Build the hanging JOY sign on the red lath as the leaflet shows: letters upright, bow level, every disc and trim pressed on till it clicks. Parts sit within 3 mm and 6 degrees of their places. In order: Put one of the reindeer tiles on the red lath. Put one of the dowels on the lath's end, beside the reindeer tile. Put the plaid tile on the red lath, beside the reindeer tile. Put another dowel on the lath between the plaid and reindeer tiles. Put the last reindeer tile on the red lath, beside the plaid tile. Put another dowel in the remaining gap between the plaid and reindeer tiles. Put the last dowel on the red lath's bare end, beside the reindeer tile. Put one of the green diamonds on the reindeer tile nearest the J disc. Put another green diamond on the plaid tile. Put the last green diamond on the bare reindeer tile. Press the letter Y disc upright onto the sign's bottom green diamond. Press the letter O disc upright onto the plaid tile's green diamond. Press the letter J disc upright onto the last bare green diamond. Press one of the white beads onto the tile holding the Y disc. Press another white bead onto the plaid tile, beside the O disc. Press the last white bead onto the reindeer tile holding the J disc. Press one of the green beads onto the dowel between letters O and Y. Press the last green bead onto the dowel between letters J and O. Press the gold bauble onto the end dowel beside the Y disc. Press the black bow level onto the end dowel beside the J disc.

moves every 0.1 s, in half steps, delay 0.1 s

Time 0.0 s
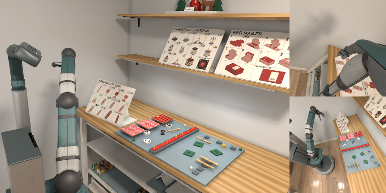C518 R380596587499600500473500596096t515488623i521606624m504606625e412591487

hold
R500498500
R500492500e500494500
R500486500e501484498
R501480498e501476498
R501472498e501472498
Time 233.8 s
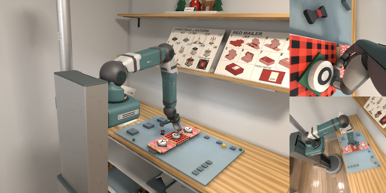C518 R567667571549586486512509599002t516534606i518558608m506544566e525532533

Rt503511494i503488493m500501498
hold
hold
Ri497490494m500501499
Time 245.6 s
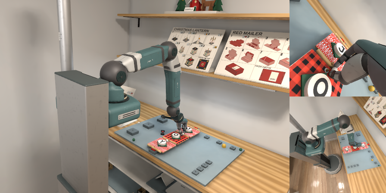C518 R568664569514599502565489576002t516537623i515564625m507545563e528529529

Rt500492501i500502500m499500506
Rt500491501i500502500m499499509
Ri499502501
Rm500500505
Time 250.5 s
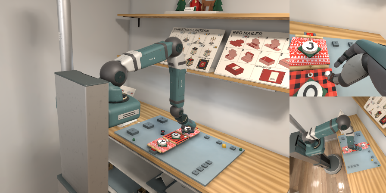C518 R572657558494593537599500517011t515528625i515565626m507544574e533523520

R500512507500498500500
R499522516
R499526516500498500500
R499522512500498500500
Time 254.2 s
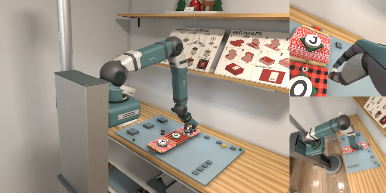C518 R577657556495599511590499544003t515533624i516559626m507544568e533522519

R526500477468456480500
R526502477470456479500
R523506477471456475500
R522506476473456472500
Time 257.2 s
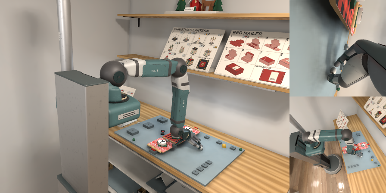C518 R593671541576563483523499597012t515528624i515566626m507543572e541547517

Rm499500502
hold
Rm500501501
Rm500501501
R500488500
R500468500
R500452500
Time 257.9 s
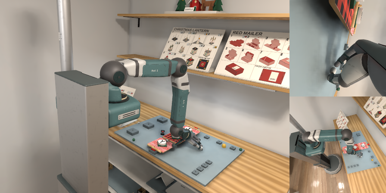C518 R593669541576563483523499597012t516528624i515566626m506544574e541544517

R498446499
R500446500
R501446498
R501458498
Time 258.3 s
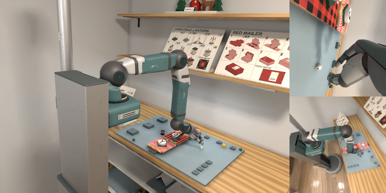C518 R592658541576563483523499597012t516528624i515566626m506544574e539533516

R501478498
hold
hold
hold
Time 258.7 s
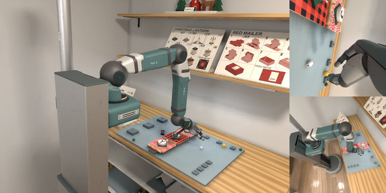C518 R592654541576563483523499597012t515528624i515566626m506544574e539531516

hold
Rt500499500i500501500
Rt499490502i499511502
Rt499476502i499525501
Rt500467499i500533498
Rt501470497i501527496
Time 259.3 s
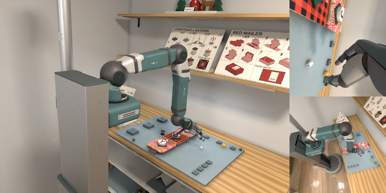C518 R592654541576563483523499597037t515512627i514584627m506544574e539531516

hold
hold
hold
hold
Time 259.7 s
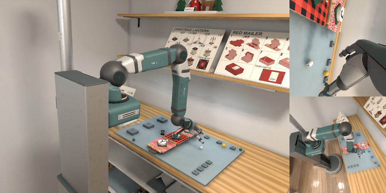C518 R592654541576563483523499597071t516488623i515605624m506544574e539531516

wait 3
R503496500504510522500t500503501i500495502
R506492499509522543500t500511501i500482497
R508490499513530551500i500483498
R507494497514534549500t500512499i500488493
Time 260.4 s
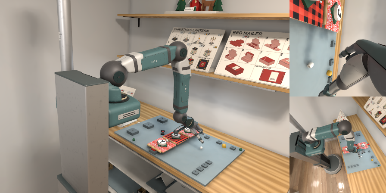C518 R593654541561577479532500595058t516495625i515592625m506544574e538524514

R508498496516538547500t500509495i501488484
R508498496516542543500t500511489i501489486
R506500495517544539500t500512484i501491491
R506500495518546534500t500511487i501491498
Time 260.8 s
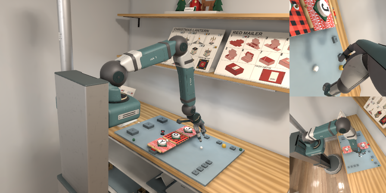C518 R593654540527593476557505582035t516510617i516576608m506544574e538520511

R507502493519548533500t501512492i501495500
R507504493518550530500t501510497i501495500
R507508490521552527500t500504499i500497500
R505510489521554522500t500501500
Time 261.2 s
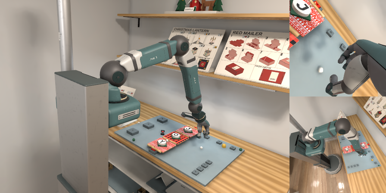C518 R593655539497599485580511559018t517523606i517569608m506544574e539521509

R502514490521554519500
R501520488522554518500t501503500
R502532487522552513500t500501499i500498499
R502542490522548510500t500505499i501494498m500500498
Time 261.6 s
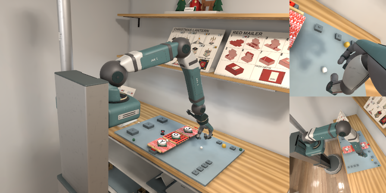C518 R593659537482598505595516526016t517524607i517567608m506544574e541524507

R500532493514530505500t500501499i500498499m500500499
R501512496506512502500t501505499i501496499m500500498
R501500498t500500501i499503501m500500501
hold
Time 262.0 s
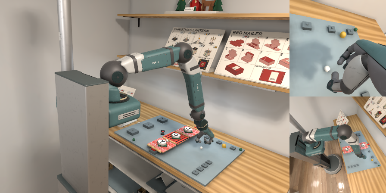C518 R593664537480597517598518510010t517528605i518563606m506544572e543528507

R500504503501502498500m500500502
R500522514508510499500
R500540524513518499500
R501544520512514501500
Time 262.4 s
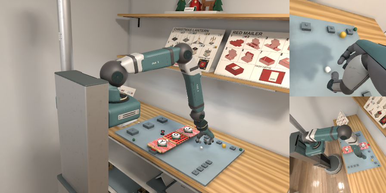C518 R593667539481596521598518506013t517527607i517567608m506544574e543532508

R500536510506508499500
R499528502
R500524500
R500516500
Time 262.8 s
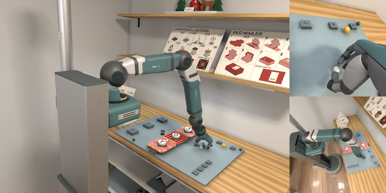C518 R593674541483595526598517501013t517527607i517567608m506544574e544539509

hold
hold
Rt500505500i500496501
hold
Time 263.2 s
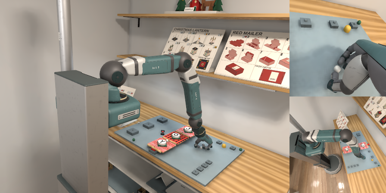C518 R594675541484595526599517501012t517528607i518565607m506544574e544539509

R497504500499500502500
Rt501503500i501495501
hold
Rt500498500i500495500
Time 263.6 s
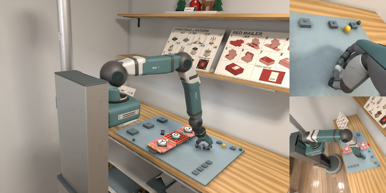C518 R594675541483595526599517501004t518533607i518561608m506544574e544539509

Rt500499499i500499499
Rt500502498i500497498m500500498
R496504499t501504498i501496498m500500497
Rm500500497
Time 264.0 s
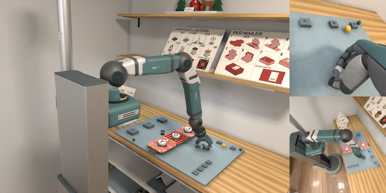C518 R594675541483595526599517501003t518533605i518559607m506544573e544539509

Rt500503499m500500497
Rm500500497
Ri500496499m500500497
Rm500500497
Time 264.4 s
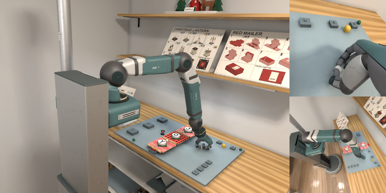C518 R594675541483595526599517501002t518534605i519559607m506544569e544539509

Rm500500497
Rt500503499m500500497
hold
Ri501495498m500500497
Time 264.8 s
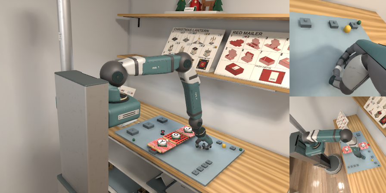C518 R594675541483595526599517501002t518534605i518559607m506544565e544539509

hold
R496500499
R496492499m500501499
R496488502494490501500
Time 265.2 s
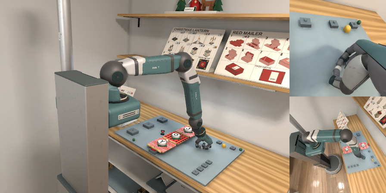C518 R593674541483595526598517501002t518534606i518558608m506544563e544539509

R499488504486474500500t500502500i500497499m500501500
R501492506478462500500t500501500m500500502
R499496504474454499500m500499504
R500498503476452496500
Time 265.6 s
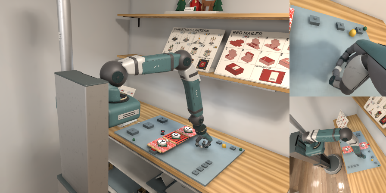C518 R593673541479598508596518523002t518534606i518558608m506544565e543537510

R499498502477452494500m500500503
R499500502479450492500
R498500503479450488500
R498500503480450486500
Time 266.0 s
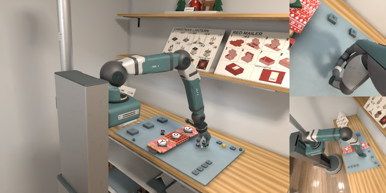C518 R593673540487598486583519552002t518534606i518558608m506544567e543537511

R499500502481452485500
R499500502483454483500
R497502500485458482500
R499504502490468486500
